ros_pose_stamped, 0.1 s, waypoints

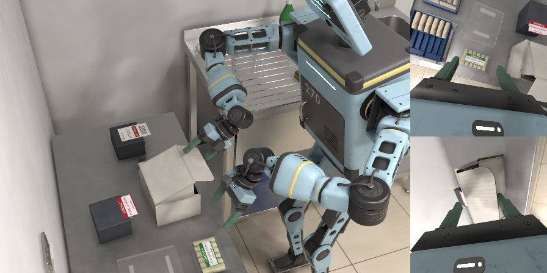R 514 -93 150, 76 -9 -64, -64 2 -76, 79. L 553 213 201, 54 1 -84, 2 -100 0, 85. Base. Camera 952 1049 1329, -29 -69 -67, -92 38 0
right_pose: {position: {x: 0.5142, y: -0.0931, z: 0.1501}, orientation: {x: -0.620, y: 0.661, z: -0.321, w: 0.273}}
right_gripper: {position: 0.0790}
left_pose: {position: {x: 0.5528, y: 0.2127, z: 0.2007}, orientation: {x: -0.959, y: -0.008, z: -0.282, w: 0.004}}
left_gripper: {position: 0.0847}
base: {forward: 0.0000, left: 0.0000, turn_left: 0.000}

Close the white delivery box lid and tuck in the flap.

right_pose: {position: {x: 0.5259, y: -0.0932, z: 0.1778}, orientation: {x: -0.624, y: 0.664, z: -0.313, w: 0.267}}
left_pose: {position: {x: 0.5326, y: 0.1670, z: 0.1837}, orientation: {x: -0.909, y: 0.003, z: -0.418, w: 0.002}}
left_gripper: {position: 0.0375}
base: {forward: 0.0004, left: 0.0000, turn_left: 0.000}
